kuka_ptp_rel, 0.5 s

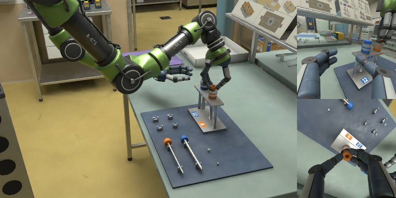R joints -2 28 88 -34 -96 -125, 641 -255 199, -4 4 -100, -46 89 5, 14, tips 0 -16 144, 12 14 146, -12 16 146. L joints -9 20 53 94 -78 -17, 664 -63 157, 69 -72 0, -72 -69 0, 45, tips 0 31 145, 12 -30 146, -12 -30 146. Torso joints 739. Base. Camera -81 -1025 735, 43 75 -50, 86 -51 -2

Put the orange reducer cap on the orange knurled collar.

R: PTP_REL {A1 0.03, A2 -0.07, A3 -0.07, A4 0.02, A5 0.14, A6 0.05}
R: GRIP(13.2)
R: SET_thumb({thumb_x 0.0, thumb_y -16.0, thumb_z 6.0})
R: SET_index({index_x 0.0, index_y 11.3, index_z 4.3})
R: SET_middle({middle_x 0.0, middle_y 14.7, middle_z 5.2})
L: GRIP(44.8)
